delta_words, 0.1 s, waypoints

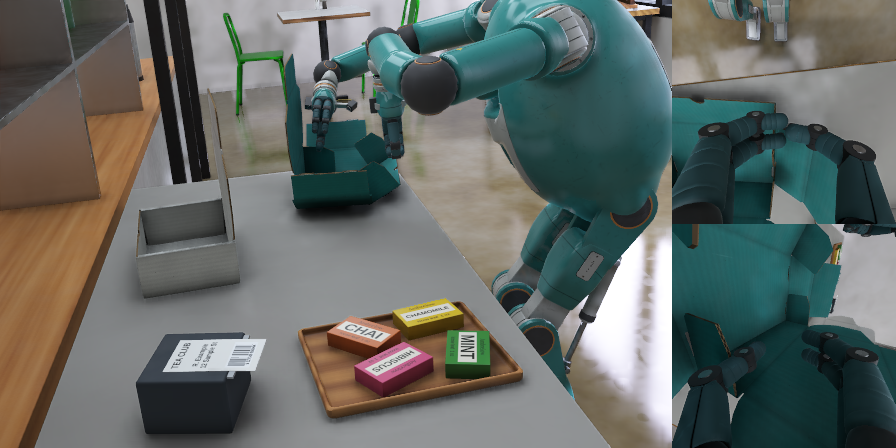R -73 444 1769, -10 48 -87, 11 -87 -49, 39, tips 0 -29 146, 12 27 147, -12 27 147. L 92 445 1547, 5 100 1, -2 1 -100, 0, tips 0 10 130, 12 -4 130, -12 -5 131. Base. Camera 550, -3 35 94, 100 8 0

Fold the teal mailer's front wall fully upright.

R left 2 down 4 away 1 tipaway 0 open 4t500497500i500500500m500500500 L left 10 down 15 near 1t500495500i500501500m500501500 B499499500
